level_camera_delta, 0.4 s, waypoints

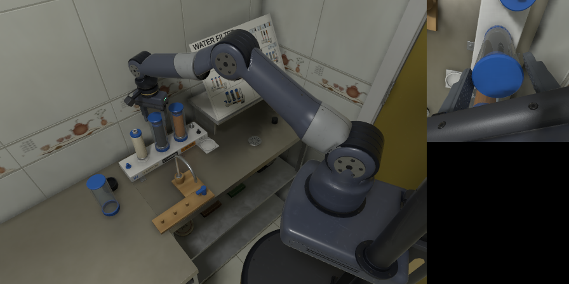R -234 649 770, 0 100 0, -94 0 34, 66. Base. Camera 1614, -2 71 71, 100 3 0

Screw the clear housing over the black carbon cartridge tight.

R500500501500398500500 B499500500
